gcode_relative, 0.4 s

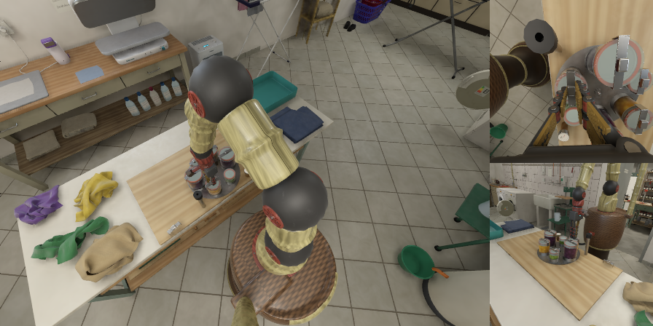R 470 30 139, 0 0 -100, 100 3 0, 17. Camera 33 151 1003, 42 -31 -85, -59 -80 0

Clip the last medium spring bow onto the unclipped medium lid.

G91 G1 X0.0 Y0.7 Z-5.0 A0.0 B-0.2 C0.0 S32.1
